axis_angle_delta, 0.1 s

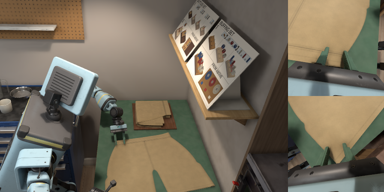R 385 -265 18, 32 45 -84, 81 -59 -1, 42. L 474 152 20, 5 -67 -74, -100 -5 -2, 44. Base. Camera 365 -1084 1241, 17 81 -56, 98 -18 4

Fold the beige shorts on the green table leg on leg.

right position: 0.0 0.0 -0.3; rotation: -0.13 0.98 -0.12 0.3; gripper: 4.2
left position: 0.0 0.0 -0.1; rotation: 0.54 0.84 0.05 0.1
base: 0.0 0.0 0.0
